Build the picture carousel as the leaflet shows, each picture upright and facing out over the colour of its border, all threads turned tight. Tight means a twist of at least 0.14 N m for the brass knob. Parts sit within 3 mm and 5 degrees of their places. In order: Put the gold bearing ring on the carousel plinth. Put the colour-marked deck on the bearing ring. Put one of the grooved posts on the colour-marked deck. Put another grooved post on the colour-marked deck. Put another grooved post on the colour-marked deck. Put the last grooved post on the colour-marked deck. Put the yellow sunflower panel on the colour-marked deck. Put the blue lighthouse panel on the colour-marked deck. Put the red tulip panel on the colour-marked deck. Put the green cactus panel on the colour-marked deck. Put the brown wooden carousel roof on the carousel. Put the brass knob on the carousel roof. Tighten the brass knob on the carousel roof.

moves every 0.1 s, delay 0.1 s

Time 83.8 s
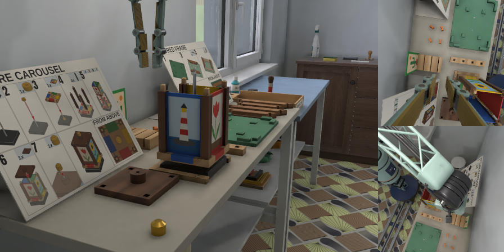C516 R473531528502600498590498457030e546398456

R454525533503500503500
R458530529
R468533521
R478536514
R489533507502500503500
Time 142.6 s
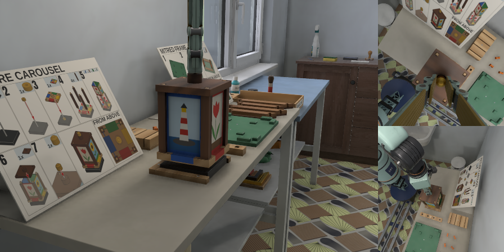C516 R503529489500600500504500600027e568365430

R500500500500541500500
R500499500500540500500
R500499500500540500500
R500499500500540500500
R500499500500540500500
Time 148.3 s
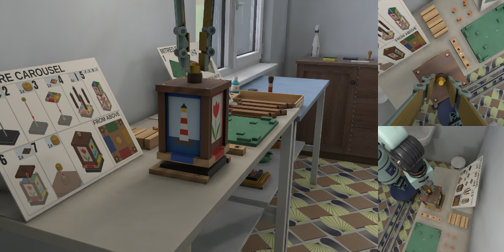C516 R503528489500600500587500549036e568365429

R500500500500459500500
R500500500500459500500
R500500500500459500500
R500500500500463500500
R500500500500470500500
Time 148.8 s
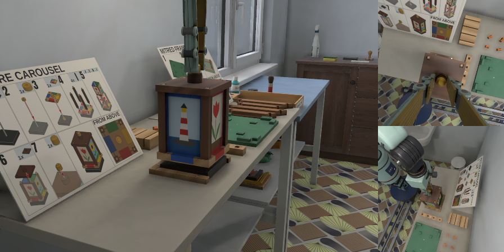C516 R503528489500600500527500596036e568365430

R500500500500481500500
R500500500500492500500
hold
hold
hold
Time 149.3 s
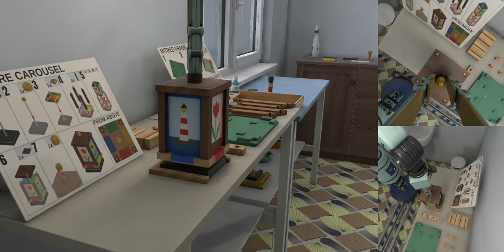C516 R503528489500600500496500600036e568365430

hold
hold
R500501500
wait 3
R500500500500500500481
hold
hold
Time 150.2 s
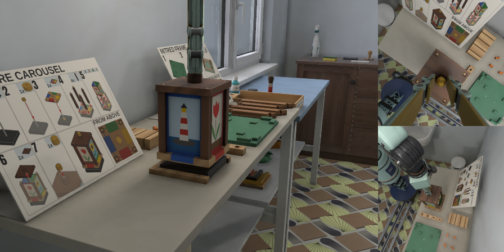C516 R503528489500600500496500600036e568365430

hold
R500500500500502500500
R500500500500511500500
R500500500500522500500
R500500500500532500500
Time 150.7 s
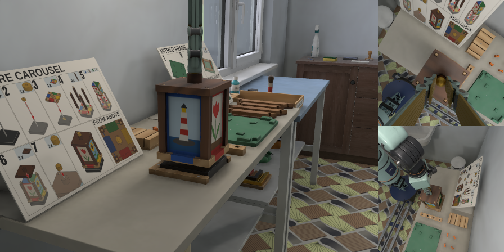C516 R503528489500600500503500600027e568365430

R500500500500539500500
R500500500500541500500
R500500500500541500500
R500500500500540500500
R500500500500541500500
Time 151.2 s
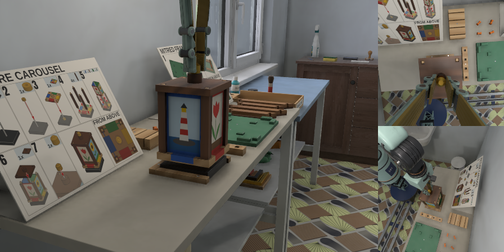C516 R503528489500600500561500579027e568365430

R500500500500541500500
R500500500500541500500
R500500500500541500500
R500500500500541500500
R500500500500540500500
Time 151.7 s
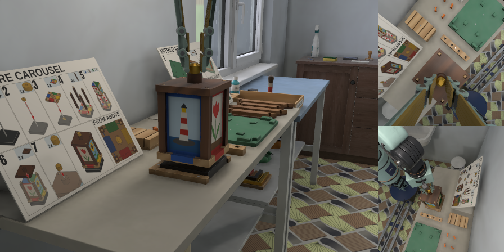C516 R503528489500600500600500506027e568365430

R500500500500541500500
R500500500500541500500
R500500500500541500500
R500500500500538500500
R500500500500533500500
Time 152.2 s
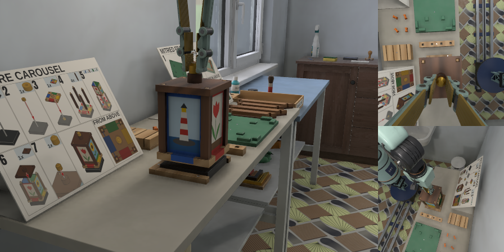C516 R503528489500600500576500435027e568365430

R500500500500528500500
R500500500500526500500
R500500500500526500500
R500500500500526500500
R500500500500524500500
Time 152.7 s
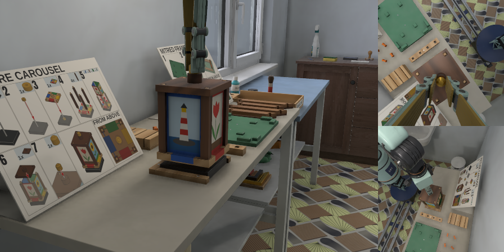C516 R503528489500600500535500406027e568365430

R500500500500522500500
R500500500500517500500
R500500500500509500500
hold
hold
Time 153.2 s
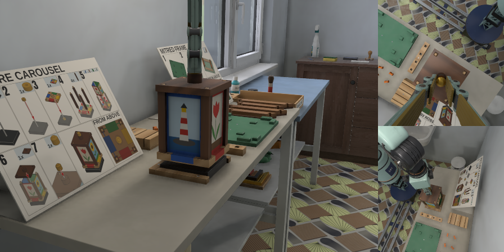C516 R503528489500600500498500400028e568365430

R500500500500500500522
hold
hold
hold
hold
hold
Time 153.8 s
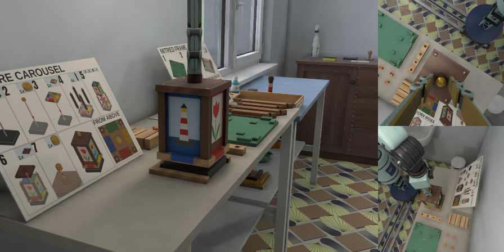C516 R503528489500600500497500400050e568365430

hold
R500494500
R500486500
R503474499
R505465498
R515463493
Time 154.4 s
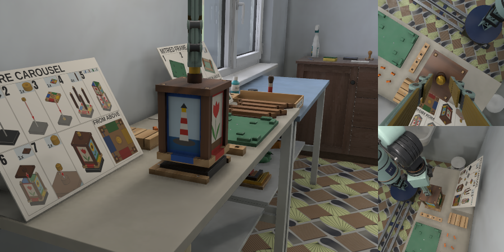C516 R503523489500600500497500400050e571363427

R525467488
R530476486
R527485487
R520493491
R514495493
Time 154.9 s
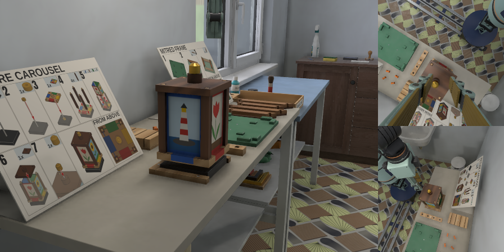C516 R515507484499600501497501400050e585353417

hold
R502500499
hold
R500500500
hold
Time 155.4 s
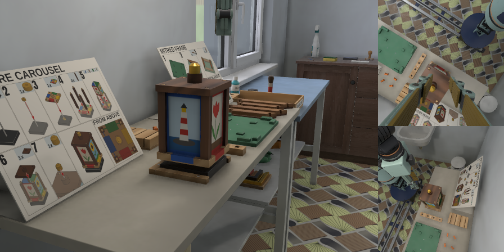C516 R519506482500600500497500400050e587351415

hold
hold
hold
hold
hold
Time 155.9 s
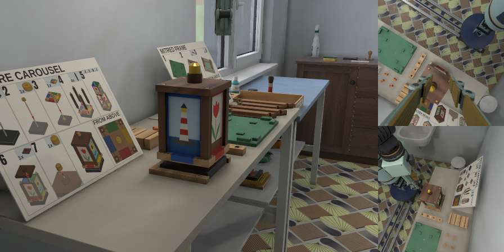C516 R519506482500600500497500400050e587352415

hold
hold
hold
hold
hold
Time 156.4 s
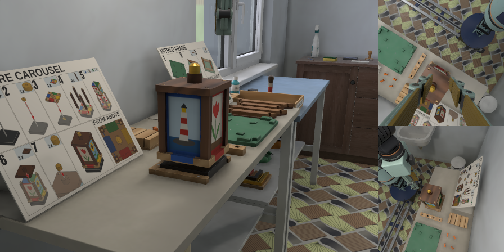C516 R519506482500600500497500400050e587352415

done
